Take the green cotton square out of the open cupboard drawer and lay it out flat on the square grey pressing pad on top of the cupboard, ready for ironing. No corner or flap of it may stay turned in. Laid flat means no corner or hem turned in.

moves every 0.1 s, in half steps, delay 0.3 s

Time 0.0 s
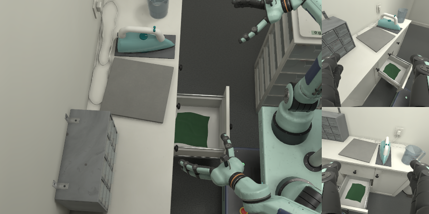C566 R574828495412548498495497600153t500408677i515590678m485590678e636757416 L530827352453554569582498557152t500592677i515409678m485409678e638770261

hold
R496506499502496500500t500504500i500497500m500497500 L499506506498502500500t500496500i500504500m500504500
R491518496504488497500t500507500i500493500m500493500 L502518518494504499500t500493500i500508500m500508500
R484530493505482493500t500509500i500490500m500490500 L502530530491506498500t500490500i500510500m500510500
R480536492509478492500t500510500i500490500m500490500 L502536538487508496500t500490500i500510500m500510500
R478538490509476492500t500509500i500490500m500490500 L500538539487510496500t500491500i500510500m500510500
R478540490509474492500t500507499i500490499m500490499 L500540541487510496500t500493500i500510500m500510500
R478540492508476490500t500506499i500490499m500490499 L502540540487508496500t500494500i500510500m500510500
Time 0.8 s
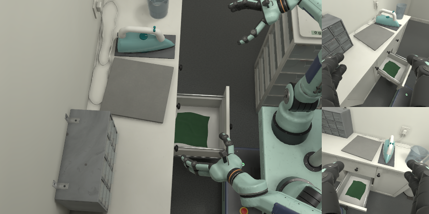C566 R572832494414551491485494599141t500417677i515581679m485581679e637757420 L530832357456558568584500554140t500583677i515419678m485419678e635768264

R478540490508476490500t500506500i500490500m500490500 L502540540487508496500t500494500i500510500m500510500
R477540488511476492500t500507500i500490500m500490500 L500540541487510496500t500493500i500511500m500511500
R478540490511474492500t500508500i500489500m500489500 L500540541487510496500t500493500i500511500m500511500
R478538490508476490500t500508500i500489500m500489500 L502538540487508498500t500492500i500511500m500511500
R478540490508476490500t500509500i500489500m500489500 L502540540487508498500t500492500i500511500m500511500
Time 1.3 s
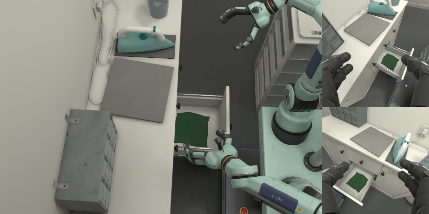C566 R566843491423559476462488592114t500429677i515565678m485565678e638758432 L531843367464568564588503547113t500571677i515435678m485435678e624764273

R477538488509476492500t500509500i500489500m500489500 L502540540487510496500t500492500i500511500m500511500
R476540491509476492500t500509500i500488500m500488500 L500540541485510497500t500491500i500511500m500511500
R478540490509474492500t500509500i500488500m500488500 L502538540485510497500t500491500i500512500m500512500
R477538488511474492500t500508500i500488500m500488500 L502540540487508496500t500491500i500512500m500512500
R477538488510476490500t500509500i500489500m500489500 L502540540487508496500t500491500i500512500m500512500
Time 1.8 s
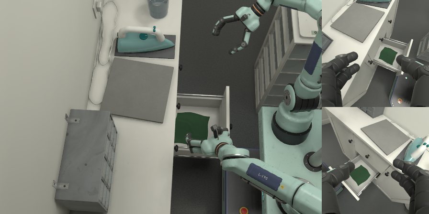C566 R561853488433566465443485581086t500441677i515549678m485549678e638760444 L531853377470575558592506539087t500560677i515451678m485451678e612762284

R475540489508476490500t500510500i500490500m500490500 L502540540487510498500t500490500i500506500m500506500
R477542488509476492500t500511500i500495500m500495500 L502540542487510498500t500489500i500506500m500506500
R477544488511476492500t500511500i500496500m500496500 L502544542487510496500t500489500i500504500m500504500
R479548488510476490500t500511500i500498500m500498500 L502548540487510496500t500489500
R479552486510476490500t500503499i500496499m500496499 L502554540487510496500t500496499i500504499m500504499
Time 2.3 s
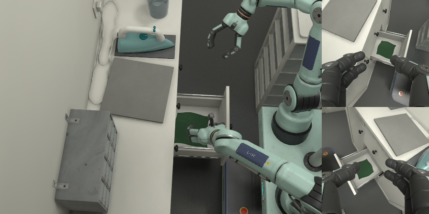C566 R554865485450575456423485562052t500456677i515531678m485531678e635764456 L532865389478584550595508529054t500544677i515467678m485467678e602761298

R481556485513478491500t500510497i500490498m500490498 L504558542485510497500t500489497i500509498m500509498
R483562485515478491500t500502500i500501500m500501500 L504562540485510497500t500497500i500500499m500500499
R484566483514478489500t500504500i500499500m500499500e478528545 L506566540485510497500t500494499i500502499m500502499
R484568483514480489500t500499501i500505501m500505501 L507570537485510497500t500502501i500496501m500496501
R487570486515484491500 L509572535485510497500m500497501
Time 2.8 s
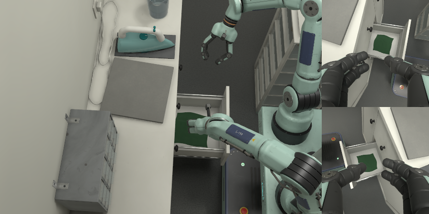C566 R549880481467583455410486542031t500470675i515524677m485524677e630769468 L533879400485591539598508519031t500529676i515476677m485476677e592764316

R491572484515486491500t500499501 L509574533487510496500t500502501
R493574483515486491500 L508576529487508498500
R495574485515488491500 L507576527487508498500
R497574484515490493500 L509576525489508498500
R499576484515492493500 L511576522489508498500
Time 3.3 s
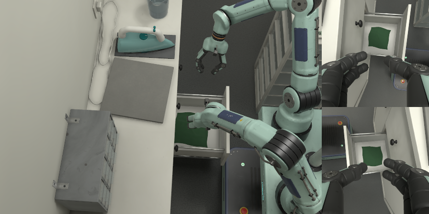C566 R546899477482590461403491524036t500470676i515528678m485528678e623777480 L535899410492596528599506508035t500530677i515472678m485472678e583773336

R501576485517494493500 L510576520489508498500
R503576485515494495500 L512578518489508498500
R503576485515496495500 L511578514489508498500
R507578484515498495500 L511578514491508498500
R507578484515498495500 L511580512491506498500
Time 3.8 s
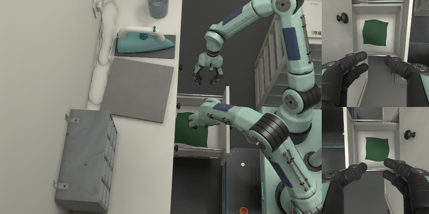C566 R546920473491596473401496515036t500470677i515528678m485528678e610785486 L537920416495598517600505500035t500530677i515472678m485472678e577784354

R509578486515500495500 L512580510491506498500
R507578486515500495500 L512578510491506498500
R507578486517500495500e409532461 L512578510492506500500
R509576486517500495500e407536453 L510578510492506500500
R510574488516500497500e404538440 L510576510491506498500
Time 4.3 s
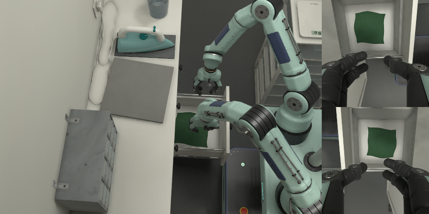C566 R547942470496599485401498513036t500470677i515528678m485528678e593794485 L541942419499600508600502493035t500530677i515472678m485472678e573799369

R508564488514500497500 L510566508494506499500
R504550491510500498500 L507552507496504499500
R503530495508500498500 L505532503498502500500
R502514500 L502514502
hold
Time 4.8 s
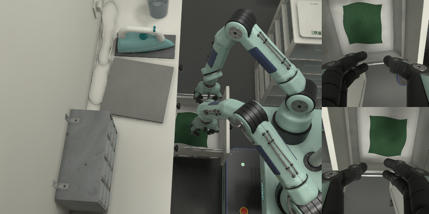C566 R550961466500600497401501512036t500470677i515528678m485528678e569804472 L543961421501600501599499488035t500530677i515472678m485472678e571816381

L500498500500500500500
hold
hold
R500518500500502500500 L499520504
R498542500 L498542509
R496566501 L496566509500502500500
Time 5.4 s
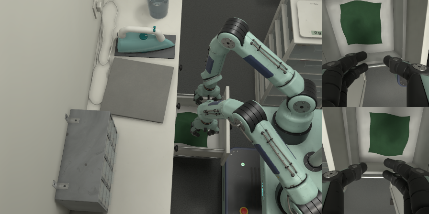C566 R550964466501600500401501512036t500470677i515528678m485528678e561807464 L544964422501600500599499487035t500530677i515472678m485472678e571820383

R496578501 L494578511
R498590498 L496592509
R498596500500502500500 L497598507
R498600500e455604468 L498600502
R498600500e460606463 L502600502
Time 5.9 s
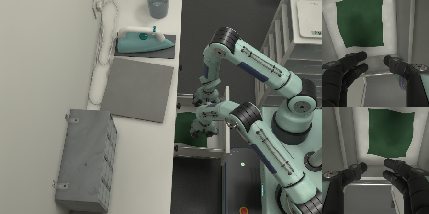C566 R549977466501600500401501513036t500470677i515528678m485528678e552819460 L543977424501600500599499486035t500530677i515472678m485472678e569832386

R500594498e472600471 L500596500
R500586500e485588485 L500586500
R500566500e489568488 L500566500
R500544500e494550489 L500546500
R498522500e496526491 L500522500
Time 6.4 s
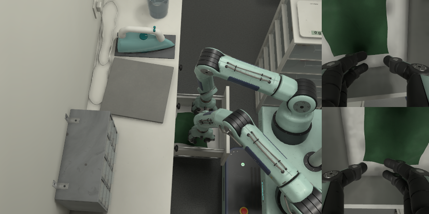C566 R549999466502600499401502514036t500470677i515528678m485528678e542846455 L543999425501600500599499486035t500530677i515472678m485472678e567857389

R502510498e496510489
Re496498491
hold
L500502500
hold
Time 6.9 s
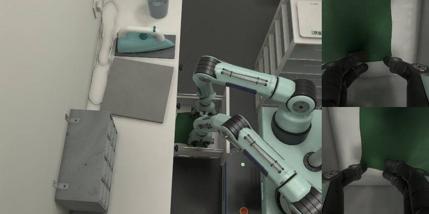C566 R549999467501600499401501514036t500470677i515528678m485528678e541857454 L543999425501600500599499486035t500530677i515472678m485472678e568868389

R500504500 L502504500
R498508502 L502508500
R498510502 L504510499
R498510500 L502510500
R500512500 L502512500
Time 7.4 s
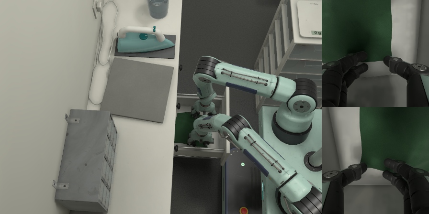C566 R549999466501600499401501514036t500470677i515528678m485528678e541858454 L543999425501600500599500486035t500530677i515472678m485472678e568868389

R500512500 L500512500
R500510500 L500510500
R500510500 L500510500
R500500500 L500500500
hold
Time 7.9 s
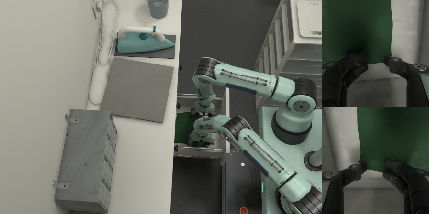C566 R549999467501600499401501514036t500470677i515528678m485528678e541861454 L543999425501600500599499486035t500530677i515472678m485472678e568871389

hold
Rm500501501 Li500499500
hold
hold
hold
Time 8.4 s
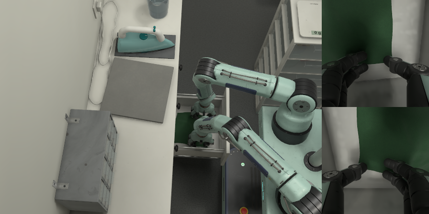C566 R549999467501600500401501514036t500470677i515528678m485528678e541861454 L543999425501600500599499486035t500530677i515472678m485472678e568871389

R500502500 L502504500
R500504500
R500506500m500502500 L502506500
hold
Rm500502501 Lm500499501
R500506500m500502501 Lt500501500
hold
Li500500501
Rm500503501
Ri500501501
Rt500502500i500499501m500500501 Lt500499500i500501500m500501500
Rt500505500i500496501m500496501 Lt500495500i500505500m500505500
Ri500495500
Rt500505500i500495500m500495500 Lt500495500i500505500m500505500
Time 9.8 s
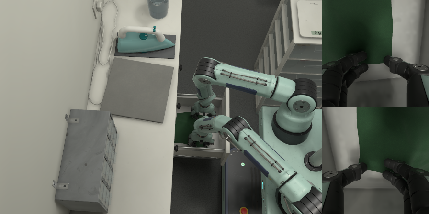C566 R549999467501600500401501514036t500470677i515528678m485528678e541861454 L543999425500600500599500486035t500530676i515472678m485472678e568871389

R504508499t500505500i500495500m500495500 L502506498t500496500i500505500m500505500
Rt500505500i500495500m500495500 Lt500496500i500505500m500504500
Rt500504500i500495500m500496500 Lt500496500i500504500m500504500
Rt500504500i500496500m500496500 Lt500496500i500504500m500504500
Rt500504500i500496500m500496500 L500506498t500496500i500504500m500504500
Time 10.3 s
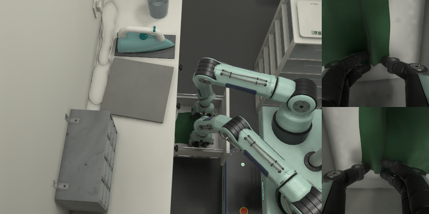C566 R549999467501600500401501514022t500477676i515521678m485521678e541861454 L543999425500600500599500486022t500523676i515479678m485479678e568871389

Rt500504501i500496501 Lt500496501i500504501m500504501
Rt500503501i500496501m500497501 Lt500497501i500504501m500503501
Rt500504501i500496501m500497501 Lt500496500i500504500m500504500
Rt500505500i500495500m500496500 Lt500495500i500505500m500505500
Rt500505500i500495500m500495500 Li500505500m500505500
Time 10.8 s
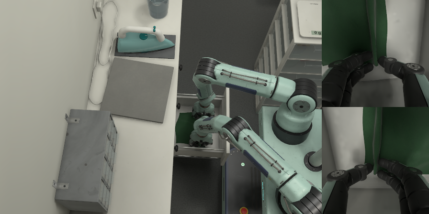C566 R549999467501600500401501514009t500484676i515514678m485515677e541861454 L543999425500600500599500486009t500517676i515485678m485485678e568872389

Rt500505500i500495500m500496500 Lt500496500i500505500m500504500
Rt500504500i500495500m500496500 Lt500496500i500505500m500505500
Rt500499500i500495500m500496500 Lt500496500i500505500m500504500
Ri500498500m500495500 Lt500499500i500505500m500504500
Ri500499499m500495500 Lt500495498i500504498m500504498
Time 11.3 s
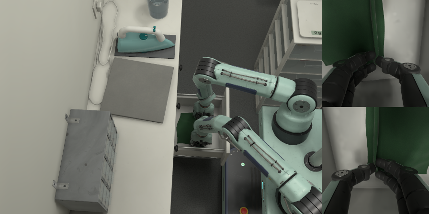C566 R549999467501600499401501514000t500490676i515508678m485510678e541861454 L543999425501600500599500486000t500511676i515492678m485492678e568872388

Ri500498500m500499500 Lt500484493i500512494m500512495
Rt500510495i500491496m500493496 Lt500475487i500519490m500519491
Rt500520490i500483492m500486492 Lt500473485i500521489m500521489
Rt500527485i500478488m500480489 Lm500519490
Rt500526486i500479489
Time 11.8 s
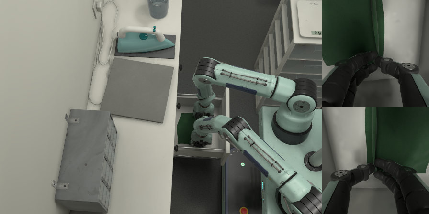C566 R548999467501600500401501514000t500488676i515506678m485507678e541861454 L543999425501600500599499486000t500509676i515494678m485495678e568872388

hold
hold
hold
L502508498
hold
hold
hold
hold
R500508500
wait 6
L502510498
hold
hold
R498488500 L498488498
R494466501 L494466499
R488440502 L490440500
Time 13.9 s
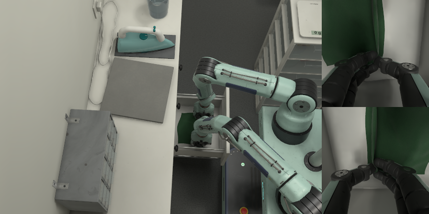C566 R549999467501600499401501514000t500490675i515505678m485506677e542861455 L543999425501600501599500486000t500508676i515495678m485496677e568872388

R486422503 L488422500
R486414503500500502500 L486414501
R488412500501500504500 L488412500500500502500
R490408500501500506500 L490410500503500505500
R494406501502500508500e514412477 L492406500505500507500
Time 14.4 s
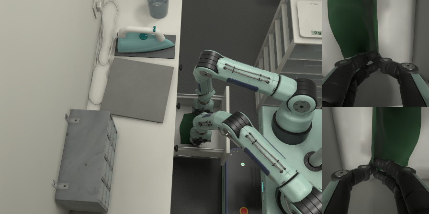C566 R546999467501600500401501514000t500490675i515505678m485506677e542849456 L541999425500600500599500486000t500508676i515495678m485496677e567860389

R496404503501500514500 L494402499506500511500
R496400499502500518500 L496400499509500515500
R498398500502500518500 L498398500509500516500
R498396500502500520500 L498396500511500516500
R498396500502500522500e542412473 L498396500511502516500
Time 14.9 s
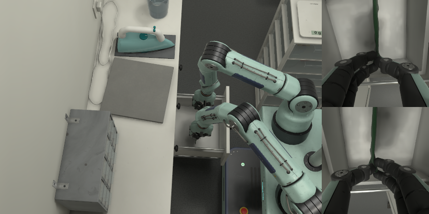C566 R544979467491600501401491514000t500490675i515505678m485506677e546825451 L538979425493600506599508487000t500508676i515495678m485496677e569835387

R498398500504500522500 L498398498511500516500
R498398500504500520500 L498398498512500518500
R498400500502500520500 L498400500512500518500
R498412500502500518500 L498412500509500515500
R498430500503500516500e558444495 L498430498507500513500
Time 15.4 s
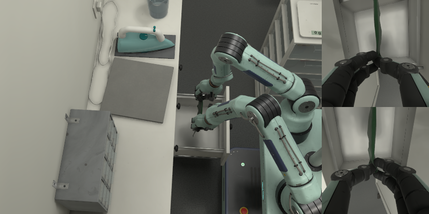C566 R543951467472596504405472514000t500491675i515505678m485506677e556800443 L537951425478596517596524488000t500508676i515495678m485497677e581808383

R496460501e533470493 L498460500
Re510490498 L500486500
R498500502 L498500500500500500500
hold
hold
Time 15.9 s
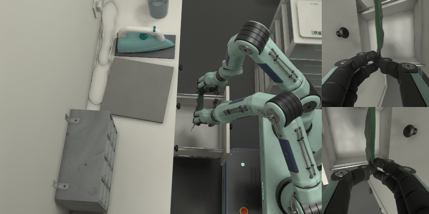C566 R542933467460592505409460513000t500491675i515505678m485505677e572783443 L537933425468592523593535490000t500508676i515495678m485497677e594793378

hold
hold
hold
hold
hold
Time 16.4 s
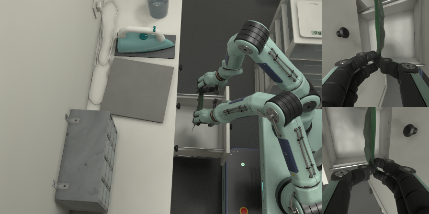C566 R542933468461592505409460513000t500491675i515505678m485505677e572783443 L537933425468592523593535490000t500508676i515495678m485497677e594793379

hold
hold
hold
hold
hold
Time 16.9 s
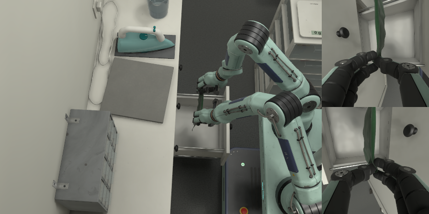C566 R542933468461592505409460513000t500491675i515505678m485505677e572783443 L537933425468592523593535490000t500508676i515495678m485497677e594793379

Re491506484
Re482510469
Re478512462
Re476514460
Re475516458
Re475518458
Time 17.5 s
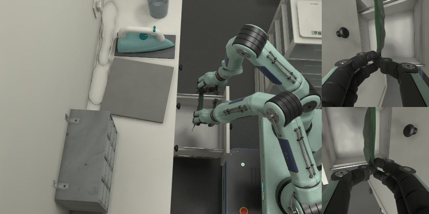C566 R542933468461592505409460513000t500491675i515505678m485505677e570784440 L537933425468592523593535490000t500508676i515495678m485497677e594793379

Re475522458
R500492500500500502500e484514460 L500492500
R498466498501500506500e515482473 L496466499503500504500
R495436497502500508500e555446487 L493434497505500507500
R491408498502500512500e591422494 L491410498508502511500
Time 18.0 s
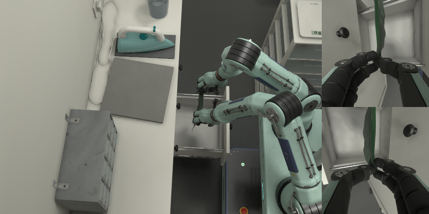C566 R542933468461592505409460513000t500491675i515505678m485505677e564788429 L537933425468592523593535490000t500508676i515495678m485497677e594793379

R489398498503502514500e611416496 L489400498508502511500
R491408498500502512500e610428500 L489408498506500509500
R494422499500500510500e601444504 L491420498504500509500
R492430502502500508500e597454507 L491430498504500507500
R494432499502502508500e588462503 L492432500505502507500
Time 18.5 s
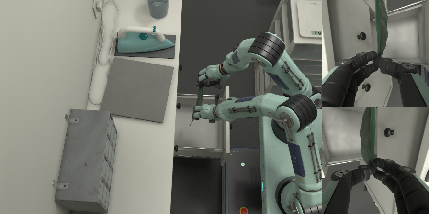C566 R540912467452588507413452513000t500491675i515505678m485505677e580773425 L534912425461588529590543492000t500508676i515495678m485497677e600782370

R493436497502502508500e570472484 L494436499505502507500
R493440497502500508500e550482466 L493440497505500507500
R494436499502500510500e538488444 L491436498505500507500
R492426500502502510500e529494419 L491426498505500507500
R491420498502502510500e522502404 L491420498506500509500
